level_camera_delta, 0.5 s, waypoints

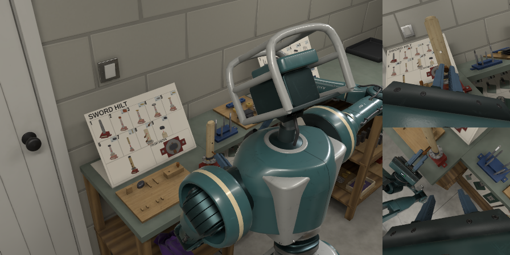R 259 783 1221, -47 88 -7, -15 0 99, 55. L 98 874 1129, -50 -24 83, 68 49 55, 12. Base. Camera 1791, -1 55 84, 100 1 0

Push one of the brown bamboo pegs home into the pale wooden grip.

L488500516500500500489 B500500500
